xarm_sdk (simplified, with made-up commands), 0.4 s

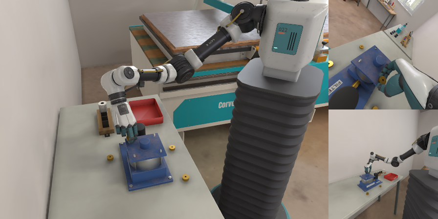R 512 -419 140, 0 -1 -100, 54 84 -1, 17, tips 16 31 124, 24 62 125, 7 64 125, -10 42 56, -22 41 51. Base. Camera 1114 103 754, -72 -44 -53, -52 86 -1
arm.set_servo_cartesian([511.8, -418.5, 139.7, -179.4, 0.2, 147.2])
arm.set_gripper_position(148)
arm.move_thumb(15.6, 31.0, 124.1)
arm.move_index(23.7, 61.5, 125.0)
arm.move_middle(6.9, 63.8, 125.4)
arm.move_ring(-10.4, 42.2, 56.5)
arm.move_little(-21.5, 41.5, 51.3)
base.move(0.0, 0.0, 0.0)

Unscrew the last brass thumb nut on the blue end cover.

arm.set_servo_cartesian([514.6, -418.9, 139.5, -180.0, 0.0, 155.1])
arm.set_gripper_position(181)
arm.move_thumb(15.8, 28.0, 124.3)
arm.move_index(23.7, 64.7, 125.0)
arm.move_middle(6.7, 66.4, 125.4)
arm.move_ring(-10.4, 41.8, 56.5)
arm.move_little(-21.0, 41.5, 51.2)
base.move(0.1, 0.0, 0.0)
